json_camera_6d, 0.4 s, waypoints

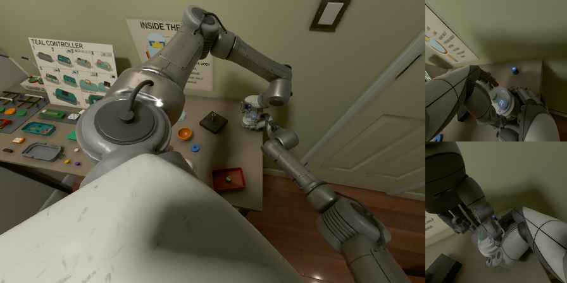R 197 -111 814, -75 -10 65, 52 -69 50, 63, tips 11 7 134, 25 87 135, 6 88 135, -11 47 60. L 193 -133 781, 1 58 81, 56 67 -49, 73, tips 11 -7 134, 26 -96 135, 7 -95 135, -11 -43 71. Base. Head 50 54. Camera 624, 0 -58 -81
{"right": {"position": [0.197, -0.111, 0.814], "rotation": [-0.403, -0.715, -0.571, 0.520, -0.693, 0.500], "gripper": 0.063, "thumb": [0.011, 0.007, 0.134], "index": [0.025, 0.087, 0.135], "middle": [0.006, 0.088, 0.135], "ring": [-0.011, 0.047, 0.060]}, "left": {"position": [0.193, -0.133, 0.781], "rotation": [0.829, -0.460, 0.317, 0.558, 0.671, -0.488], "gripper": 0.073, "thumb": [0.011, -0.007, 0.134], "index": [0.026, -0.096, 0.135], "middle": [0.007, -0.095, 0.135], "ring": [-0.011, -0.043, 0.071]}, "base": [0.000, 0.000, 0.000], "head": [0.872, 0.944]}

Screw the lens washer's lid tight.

{"right": {"position": [0.197, -0.110, 0.815], "rotation": [-0.403, -0.715, -0.571, 0.521, -0.692, 0.499], "gripper": 0.049, "thumb": [0.017, 0.057, 0.122], "index": [0.023, 0.062, 0.130], "middle": [0.006, 0.063, 0.128], "ring": [-0.011, 0.047, 0.060]}, "left": {"position": [0.193, -0.132, 0.782], "rotation": [0.171, -0.799, 0.576, 0.985, 0.139, -0.098], "gripper": 0.066, "thumb": [0.012, -0.011, 0.134], "index": [0.026, -0.092, 0.135], "middle": [0.007, -0.091, 0.135], "ring": [-0.011, -0.044, 0.070]}, "base": [0.000, 0.000, -0.001], "head": [0.872, 0.944]}
